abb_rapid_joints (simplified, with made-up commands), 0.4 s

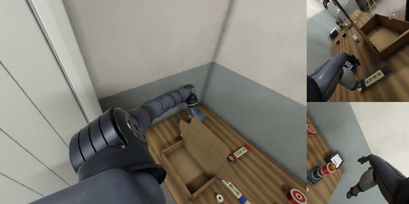R joints 0 44 -1 118 23 -47 -2, 559 -359 252, 52 -26 -81, 83 39 41, 96, tips 15 -12 123, 23 106 124, 6 106 125, -10 40 66, -21 39 59. L joints 28 43 -9 60 78 -92 -98, 499 436 93, 3 3 -100, -10 99 3, 46, tips 15 -16 124, 24 -77 125, 7 -77 125, -10 -40 66, -21 -39 60. Torso joints 819. Base. Head 66 42. Camera 84 77 737, 30 68 -67, 91 -41 0
T_ROB_R: MoveAbsJ [0.5,43.9,-0.7,118.1,23.4,-47.5,-2.1], v10, fine, tool0;
T_ROB_R: g_MoveTo 96.0;
T_ROB_R: Set_thumb [15.1,-12.3,123.0];
T_ROB_R: Set_index [23.2,105.6,124.3];
T_ROB_R: Set_middle [5.9,106.3,125.3];
T_ROB_R: Set_ring [-9.7,40.0,65.9];
T_ROB_R: Set_little [-21.4,39.4,59.4];
T_ROB_L: MoveAbsJ [27.5,43.0,-9.4,59.6,77.5,-92.2,-98.4], v10, fine, tool0;
T_ROB_L: g_MoveTo 46.1;
T_ROB_L: Set_thumb [15.1,-16.1,124.0];
T_ROB_L: Set_index [23.8,-77.1,125.2];
T_ROB_L: Set_middle [6.6,-77.4,125.2];
T_ROB_L: Set_ring [-9.6,-40.4,66.3];
T_ROB_L: Set_little [-21.3,-39.2,59.8];
Set_torso [819.0];
Set_base [0.0,0.0,0.0];
Set_head [66.1,41.9];

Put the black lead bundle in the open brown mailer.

T_ROB_R: MoveAbsJ [0.4,44.0,-0.6,118.2,23.4,-47.5,-2.1], v10, fine, tool0;
T_ROB_R: Set_thumb [14.9,-12.0,123.1];
T_ROB_R: Set_index [22.6,105.7,124.2];
T_ROB_R: Set_middle [5.5,106.3,125.3];
T_ROB_R: Set_ring [-9.7,40.7,65.8];
T_ROB_R: Set_little [-21.3,39.5,59.5];
T_ROB_L: MoveAbsJ [29.9,43.1,-11.9,52.4,76.2,-93.6,-107.2], v100, fine, tool0;
T_ROB_L: Set_thumb [15.1,-16.5,124.3];
T_ROB_L: Set_index [23.7,-76.4,125.3];
T_ROB_L: Set_middle [6.7,-77.3,125.2];
T_ROB_L: Set_ring [-10.2,-40.4,66.1];
T_ROB_L: Set_little [-21.1,-39.2,59.8];
Set_base [-0.1,0.0,0.0];
